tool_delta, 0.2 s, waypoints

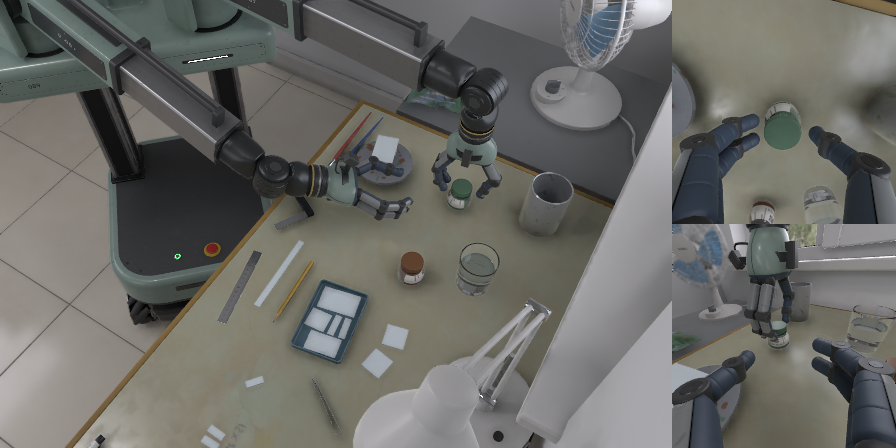R 110 938 756, 96 26 9, 10 0 -100, 62, tips 0 -41 145, 12 39 146, -12 39 146. L 237 964 781, 1 100 0, 92 -1 -40, 54, tips 0 36 146, 12 -35 147, -12 -35 147. Camera 1018, -1 81 58, 100 1 0

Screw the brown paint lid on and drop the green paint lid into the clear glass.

R500500500500500500501t500500500i500499500m500500500 L500500500500500500499t500500500i500500500m500500500
